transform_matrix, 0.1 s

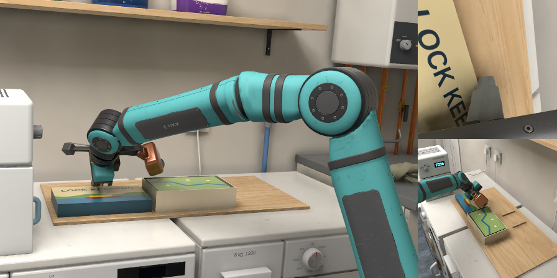R 910 225 46, 65 -19 -74, 71 -21 67, 0. Base. Camera -343 864 428, 77 -62 -17, -62 -78 6
matrix: 0.280 0.711 0.645 0.910 0.960 -0.209 -0.186 0.225 0.003 0.672 -0.741 0.046; gripper: 0.000
base: 0.000 0.000 0.000

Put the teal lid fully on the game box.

matrix: 0.280 0.714 0.641 0.869 0.960 -0.209 -0.186 0.236 0.001 0.668 -0.744 0.046
